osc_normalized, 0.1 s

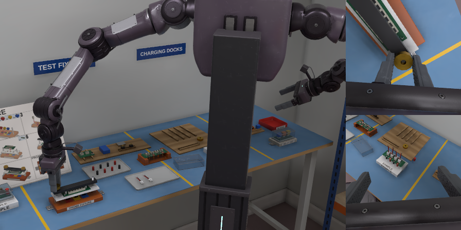R 347 -154 280, 21 83 -52, 97 -10 22, 110. L -202 574 83, 0 -1 -100, -99 -10 0, 29. Base. Camera -1461 -111 922, 90 20 -38, 23 -97 2

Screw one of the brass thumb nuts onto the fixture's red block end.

[0.000, 0.000, 0.000, 0.000, 0.000, 0.000, -1.00, 0.000, 0.000, 0.000, 0.000, -0.010, -0.035, 0.21, 0.000, 0.000, 0.000]
